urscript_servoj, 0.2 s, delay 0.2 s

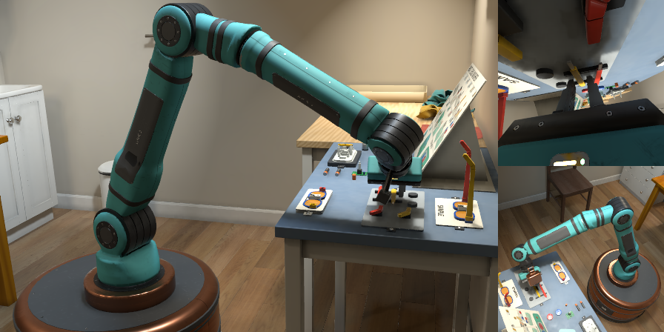R joints -10 21 97 43 81 -121, 741 276 24, -32 63 -71, -89 -45 0, 22. Camera 1307 -836 432, -65 71 -27, 74 67 -3
servoj([-0.1784, 0.3626, 1.6893, 0.7563, 1.4202, -2.1126])
rq_move(203)

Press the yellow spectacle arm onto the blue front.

servoj([-0.1777, 0.3635, 1.6900, 0.7556, 1.4192, -2.1132])
rq_move(254)
